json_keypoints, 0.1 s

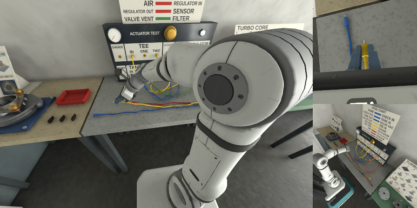R 448 287 905, 11 70 -70, 99 -16 -1, 12. Base. Camera 5 139 1278, 72 -10 -69, -14 -99 0
{"arm": {"points": [435.0, 202.7, 989.8, 431.7, 289.6, 905.5, 463.6, 284.5, 905.2]}, "base": [0.0, 0.0, 0.000]}

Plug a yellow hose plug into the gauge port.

{"arm": {"points": [438.9, 204.6, 1018.5, 455.8, 288.9, 934.2, 474.8, 282.7, 934.1]}}
